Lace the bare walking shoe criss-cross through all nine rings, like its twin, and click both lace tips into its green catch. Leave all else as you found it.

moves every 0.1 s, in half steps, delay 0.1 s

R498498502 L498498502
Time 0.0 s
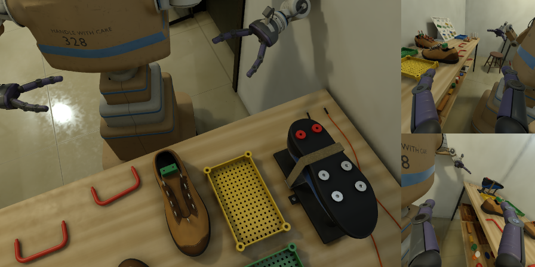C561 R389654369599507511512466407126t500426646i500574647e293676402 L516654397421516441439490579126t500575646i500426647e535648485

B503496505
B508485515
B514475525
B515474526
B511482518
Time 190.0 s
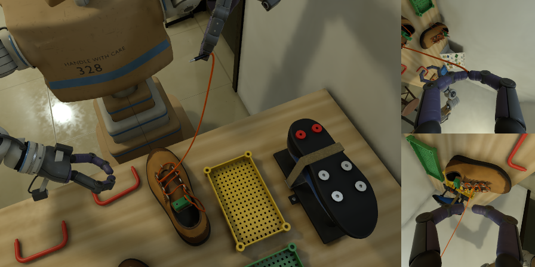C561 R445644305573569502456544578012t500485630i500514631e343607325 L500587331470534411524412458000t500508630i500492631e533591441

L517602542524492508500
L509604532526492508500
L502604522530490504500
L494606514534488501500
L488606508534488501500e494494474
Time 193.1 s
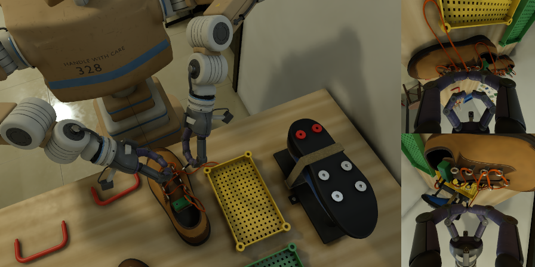C561 R474661313572569503456544578012t500485630i500514631e368614324 L485663318475577441544455422000t500508630i500492631e528603409

R510528492500500500500 L498516492486514524500
L498516492484514524500
L498516492484512526500
L500516494486512524500
L500510496492508516500
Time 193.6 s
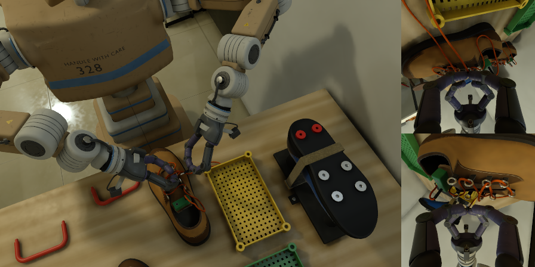C561 R476665312572569503456544578012t500485630i500514631e370616324 L485668315451560436545455423000t500508630i500492631e538618412

hold
hold
hold
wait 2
L496498500
hold
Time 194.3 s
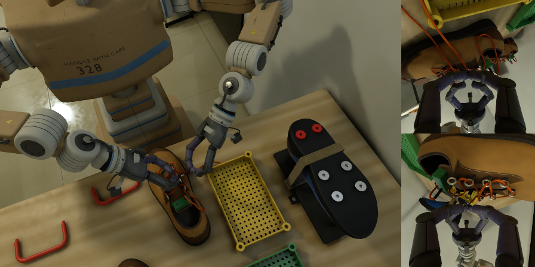C561 R476665312572569503456544578012t500485630i500514631e370616324 L485668315450559436545455423000t500508630i500492631e539619413

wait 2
R498498502 L498502500500500498500
R498500500 L498508496
R498502500 L500510496500500498500
R498504498 L500508496
R498504500 L498504498
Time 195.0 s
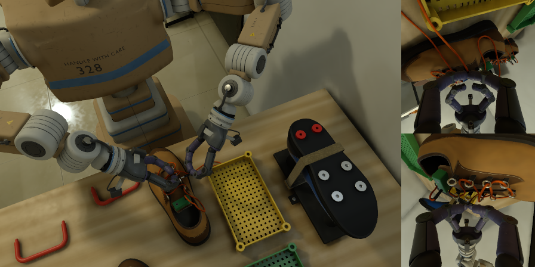C561 R476665312572569503456544578012t500485630i500514631e370617324 L485670314451560437545455423000t500508630i500492631e538620412

R500504500 L494502498
R500502500 L492498498
R498502498 L490496496
R498504498 L490496496
R498506498 L488496498
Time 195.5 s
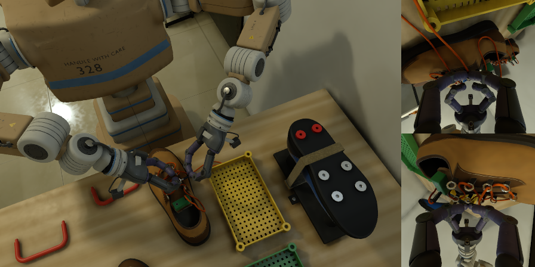C561 R476667311572569503456544578012t500485630i500514631e371617323 L484671313451560437545455423000t500508630i500492631e538620410

R500508498 L488496498
R500508498 L488496498
R500508498 L490496496
R500506498 L490496496
R500504498 L488494498
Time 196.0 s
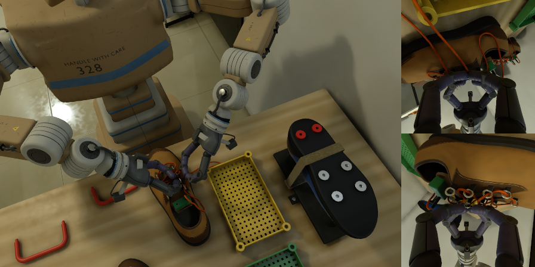C561 R477669310572569503456544578012t500485630i500514631e371619323 L481671312451560436545455423000t500508630i500492631e536620408

L488494498
R498498502
R498498502
L498498502
hold
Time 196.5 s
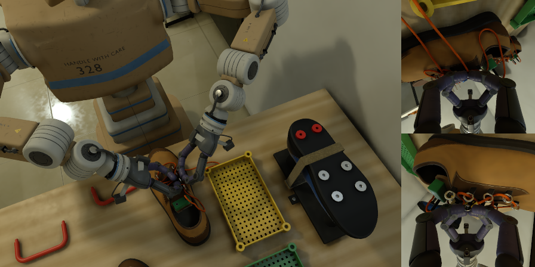C561 R477670309572569503456544578012t500485630i500514631e372619323 L480670311451560436545455423000t500508630i500492631e536620408

Rt500506500i500494500
hold
Rt500505500i500494500
Rt500504499i500494499
Rt500499499i500498499
Rt500503497i500494496
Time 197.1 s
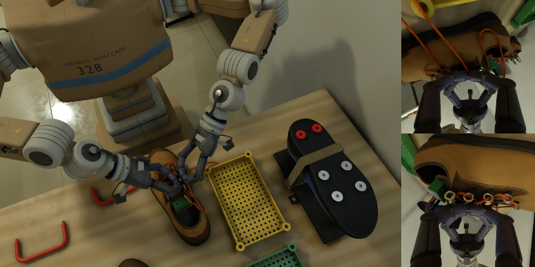C561 R477670309572569503456544578000t500491630i500508632e372619323 L480670311451560436545455423000t500508630i500492631e536620408

Rt500503498i500493496
hold
Rt500504498i500493496
Ri500492495
Rt500505497i500491495 Lt500492494i500514490
Ri500490494 Lt500500498i500503496
Rt500506497 Lt500506500i500495499
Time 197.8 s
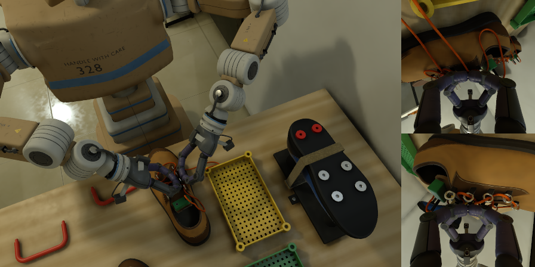C561 R477670309572569503456544578000t500491630i500508631e372619323 L480670311451560436545455423000t500508630i500492631e536620408

Lt500507501i500493500
Lt500506500i500492501
Lt500502500i500496501
hold
R496496502
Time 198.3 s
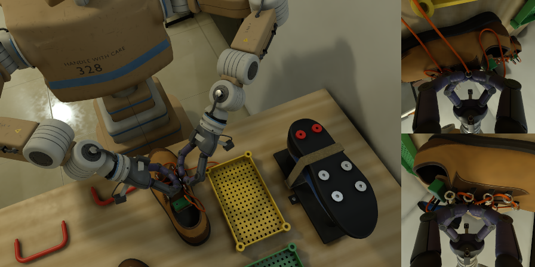C561 R477670309572569503456544578000t500491630i500508631e372619323 L480670311451560436545455423013t500515630i500485631e536620408

R490496498 L500496502
R484496496 L502496504
R480496494 L502494506
R480494492e488496498 L502492508
R480494492e490492500 L502486510
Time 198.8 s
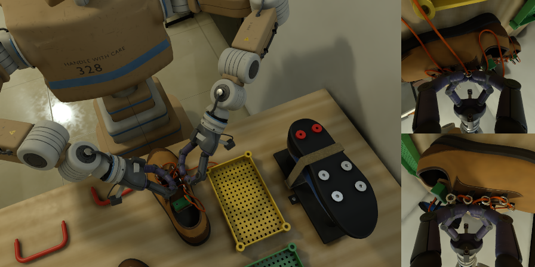C561 R474670308572569502456544578000t500491630i500508631e369619322 L480670312451559436545455423013t500515630i500485631e536620409

R480492494e488496498 L504482514
R482488500 L504476516
R484480504 L500468518
R478470506500498494500 L488454520
R472460508498494486500 L476444520500500498500
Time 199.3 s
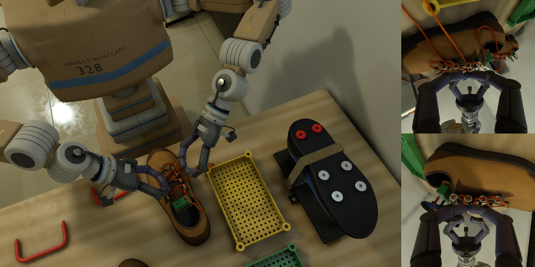C561 R470666308573568503456544578000t500491630i500508631e364617322 L481663316451559436545455423013t500515630i500485631e538616412

R468454511498494482500 L462444513500498492500e476454494
R470458510500494484500 L456456503502494486500
R482472506500496490500 L452466495502494484500
L452472491502494484500
R500496502500498498500 L468484495502496488500
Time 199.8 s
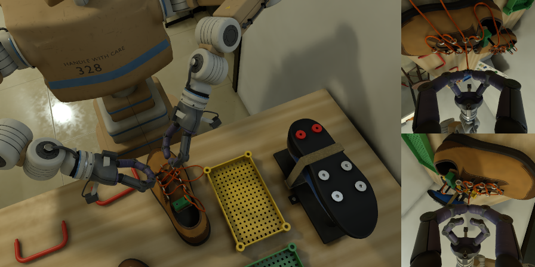C561 R464658309580560505458550576000t500491630i500508631e354618320 L471653316460565435543451424013t500515630i500485631e529605408

hold
hold
hold
hold
R498498502
L502498504502498502500t500503500i500497500
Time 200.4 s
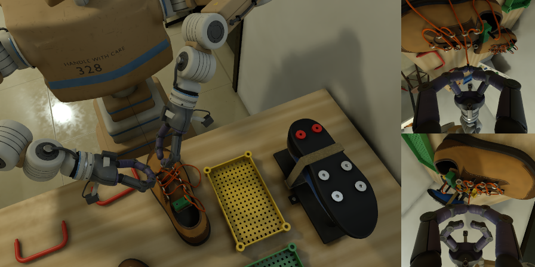C561 R465658309580559506458550576000t500491630i500508631e354618320 L469652315462566435542450424013t500515630i500485631e527603407

L518504516506490510500
L534510531512484522500
L543516539516480528500
L543520539516480528500
L533528533516478528500
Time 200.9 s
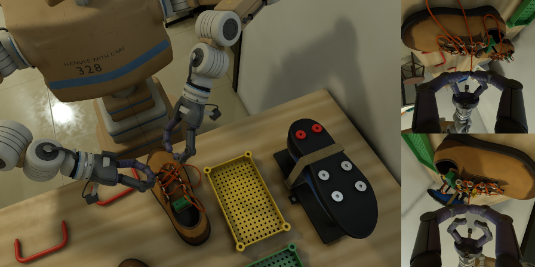C561 R465658309580559506458550576000t500491630i500508631e353618320 L478656323459565437562469428019t500518630i500482631e535608414

L524534528516478528500
L514544524518480528500
L506552520518480528500e520536510
L502554518516480528500
L500556516516478528500
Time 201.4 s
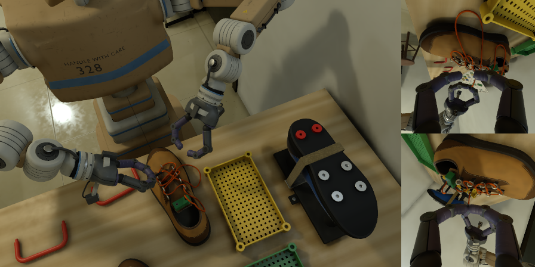C561 R465658309580559506458550576000t500491630i500508631e354618320 L481669328454564438579497439019t500518630i500482631e541618419

L500556516516478528500
L500552514514480526500
L500534512510488516500
L498512506
hold
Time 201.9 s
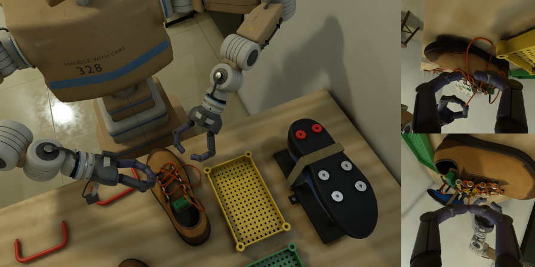C561 R465658309580559506458550576000t500491630i500508631e354618320 L481679330452562438585514449019t500518630i500482631e544626420

hold
L490504492
L482512482498500500500
L480516478
L482514482
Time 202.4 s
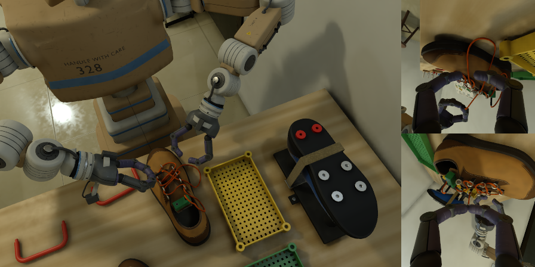C561 R465658309580559506458550576000t500491630i500508631e354618320 L478681327452562438584514448019t500518630i500482631e543628416

L488510488
L490508492
hold
hold
hold
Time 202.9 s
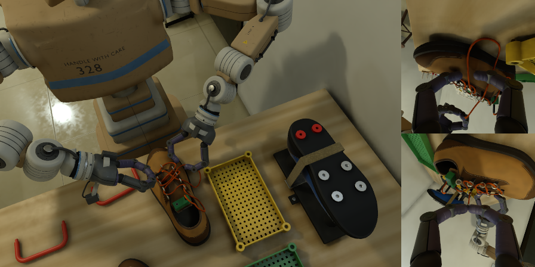C561 R465658309580559506458550576000t500491630i500508631e354618320 L476683325452562438585514448019t500518630i500482631e542629414

Lt500494500i500505500
hold
Lt500495500i500505500
Lt500497500i500505500
Lt500497500i500505500
Lt500497500i500505500
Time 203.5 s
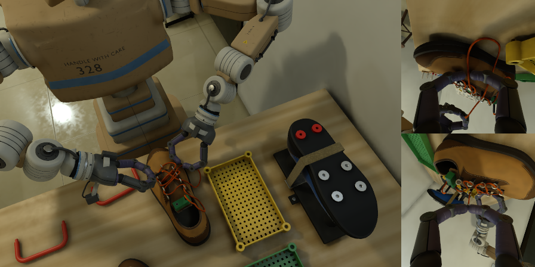C561 R465658309580559506458550576000t500491630i500508631e354618320 L476683325452562438585514448004t500511630i500490631e542629414

Lt500496500i500505500
Lt500496500i500505500
Lt500496500
Lt500499499i500504498
Lt500498498i500505497
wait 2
L504488508
L510478512500502498500
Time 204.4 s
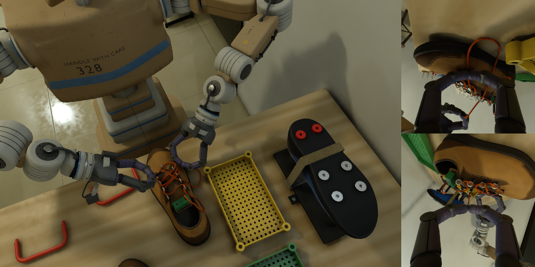C561 R465658309580559506458550576000t500491630i500508631e354618320 L477683325452562438584514448000t500507630i500494631e542629414

L516464512496512490500
L518456506490522484500t500499499i500504498e498468510
L518450498488528480500
L518450494488530478500i500503498
L516454490488530478500
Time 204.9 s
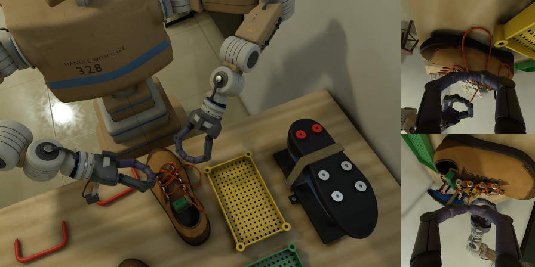C561 R465658309580559506458550576000t500491630i500508631e354618320 L481674326450564441576501435000t500508630i500495631e542621417

L514460486488530478500
L512464480488530476500
L510470476488530478500
L510480474488530478500
L510492474488530478500
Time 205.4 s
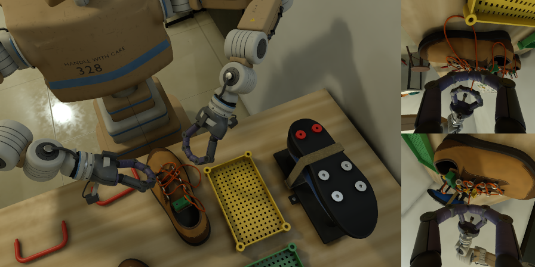C561 R465658309580559506458550576000t500491630i500508631e354618320 L485665321447568448554480418000t500508630i500495631e536614412

L508500474488530478500
L508504474488528478500t500499499
L504504484492516486500i500502498
L502500496496506494500
L500498502
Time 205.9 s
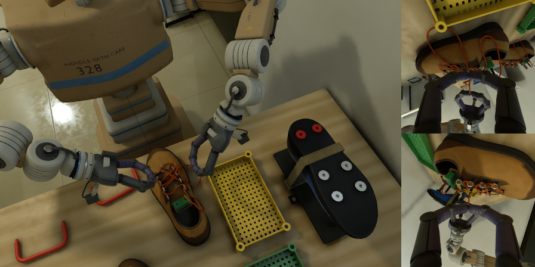C561 R465658309580559506458550576000t500491630i500508631e354618320 L487666316448572454531466411000t500508630i500494631e531612406

Lt500499499
L498500504500498502500
L496504512504488508500t500502499i500499499
L494510520510476516500t500507500i500492500
L492512524512470522500t500510501i500488500
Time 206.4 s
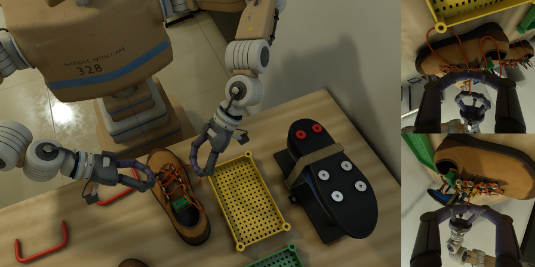C561 R465658309580559506458550576000t500491630i500508631e353618320 L486667317448570452540470413002t500511629i500492630e534614409

L492512526512470522500t500508501i500490501
L490514526512470522500
L490512524512470522500t500501500e518520518
L488516524512470522500e516522516
L486520522512470522500t500499500e514522514
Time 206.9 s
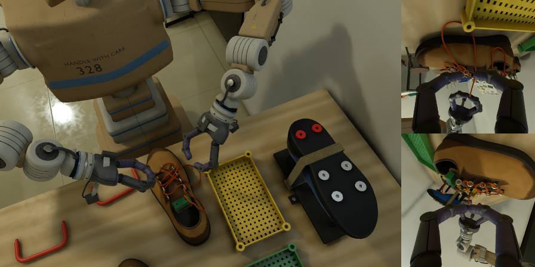C561 R465658309580559506458550576000t500491630i500508631e353618320 L485671322449566445564487424019t500518630i500483631e540619415

L482526520512470522500i500501500
L478530516512472522500
L474534514512472522500
L474536514512472522500
L482522510508482514500
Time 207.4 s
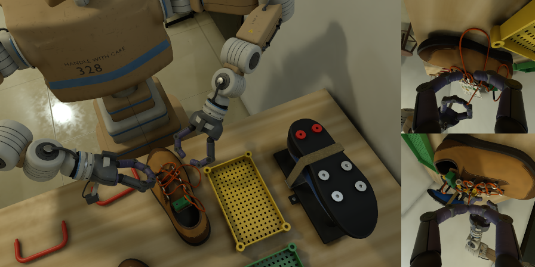C561 R465658309580559506458550576000t500491630i500508631e354618320 L479680327451563439583511446017t500517630i500484631e543626416

hold
hold
L498498502500500500500
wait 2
L494502496
L490508490
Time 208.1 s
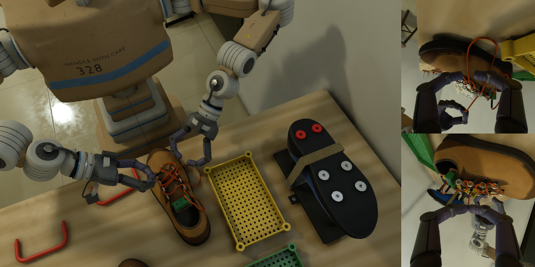C561 R465658309580559506458550576000t500491630i500508631e354618320 L478681327452562438584514448017t500517630i500484631e543628416

L488510490
L492506492498500498500
L492504494
L494502496
L496500498
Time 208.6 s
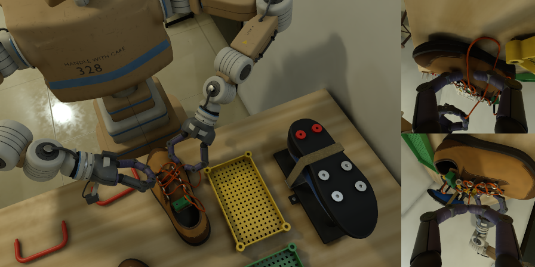C561 R465658309580559506458550576000t500491630i500508631e354618320 L476683324452562438584513448017t500517630i500484630e541629413

hold
Li500499501
hold
Lt500495500i500504501
hold
Lt500495500i500505500
Lt500497500i500505500
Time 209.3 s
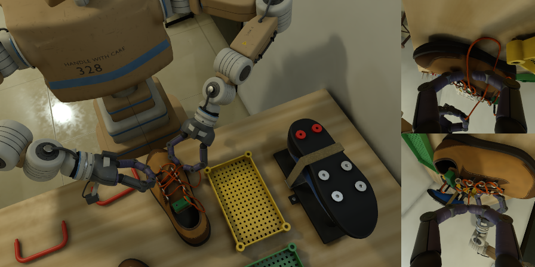C561 R465658309580559506458550576000t500491630i500508631e354618320 L476684324452562438584513448009t500513630i500487631e541629413

Lt500497500i500505500
Lt500497500i500505500
Lt500496500i500505500
Lt500496500i500504500
Lt500496500i500505500
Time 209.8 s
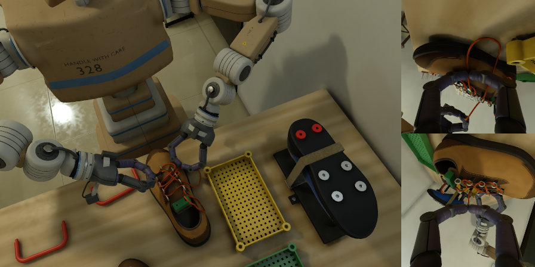C561 R465658309580559506458550576000t500491630i500508631e354618320 L476684324452562438584513448000t500507631i500494632e541629413

Lt500495499i500506499
Lt500495499i500506499
Lt500497497i500504497
Lt500495496i500508495
Lt500494495i500510494
hold
L502490506
L504484510
L506478512
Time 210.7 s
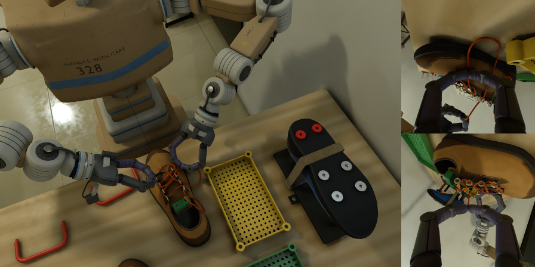C561 R465658309580559506458550576000t500491630i500508631e354618320 L477682325452562438585513448000t500507632i500495632e542628414

L506480512
L504486508
hold
hold
hold
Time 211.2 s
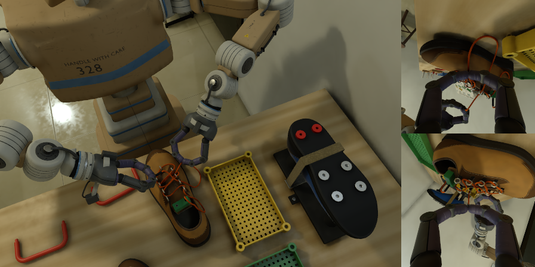C561 R465658309580559506458550576000t500491630i500508631e354618320 L478680326452562438585513448000t500507632i500495632e542627415

L506480500496512492500
L512460496492522484500
L516450494488528480500
L514452492488528478500
L516456488488530478500
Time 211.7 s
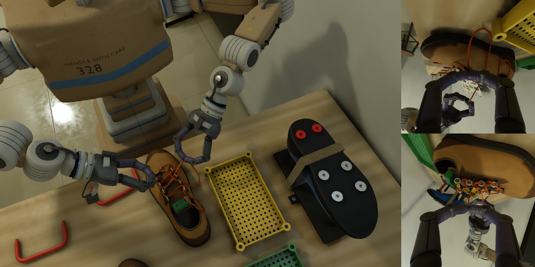C561 R465658309580559506458550576000t500491630i500508631e354618320 L481671325450564443573497432000t500507632i500495632e541622416

L514460484488530478500e480464484
L512466482488528480500
L512470480488528478500
L512480478490528478500
L512488476488528478500
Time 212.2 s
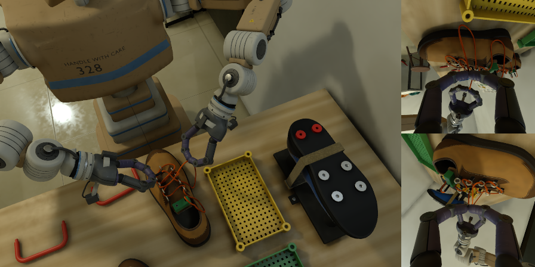C561 R465658309580559506458550576000t500491630i500508631e354618320 L484664320448568449553479418000t500507632i500495632e536614412

L510502478488528480500
L508512480488526480500
L506522484492520484500
L504526490494512490500
L500532494
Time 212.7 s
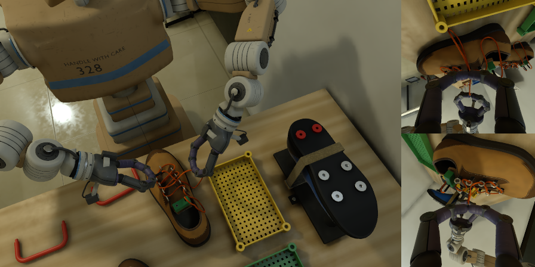C561 R465658309580559506458550576000t500491630i500508631e354618320 L487669315448572453532466412000t500507632i500495632e531613406

L498532500
L496522502
hold
hold
hold
L496500506i500509494
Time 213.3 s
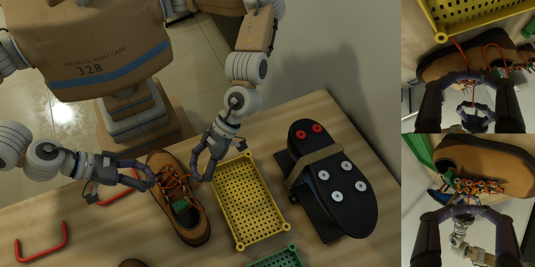C561 R465658309580559506458550576000t500491630i500508631e353618320 L486673315448572453532465412000t500507632i500495632e532616405

L496500512t500497497i500505496
L504486518t500503498i500497498
L510466520t500507498i500492498
L500448518496496498500t500508499i500490499
L486434512490490494500t500505500i500493500
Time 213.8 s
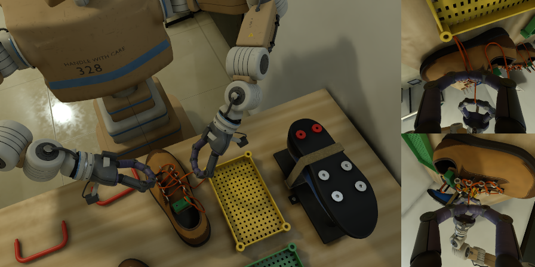C561 R465658309580559506458550576000t500491630i500508631e353618320 L487668318449571452533464413008t500513630i500489630e534613409

L470430506488486494500
L462438503488486494500
L450454495488488494500e478468494
L442466489490490496500
L436478487492490496500
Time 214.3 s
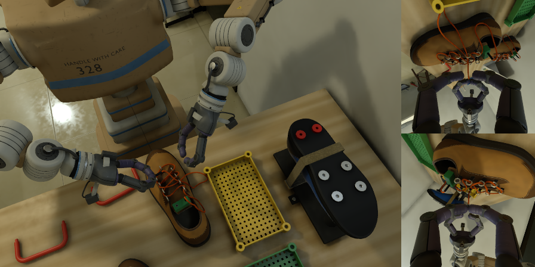C561 R465658309580559506458550576000t500491630i500508631e354618320 L477655317459568439540454421013t500515630i500485630e530605410

L440486487492492496500
L462494493
L484496498
hold
hold
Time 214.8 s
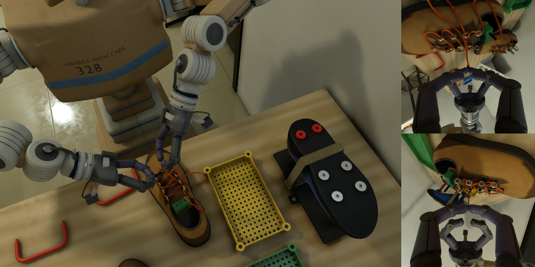C561 R464658309580559506458550576000t500491630i500508631e354618320 L469653315462567436542450424013t500515630i500485630e526603407

hold
L494510492500498498500
L490522482500496496500
L488524480500496496500
L492514486500498498500
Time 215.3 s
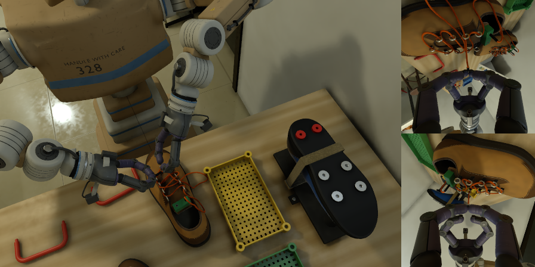C561 R464658309580559506458550576000t500491630i500508631e354618320 L468657311465567435542450425013t500515630i500485630e524604403

L496506494
L498500500
hold
hold
Lt500494500i500505500
hold
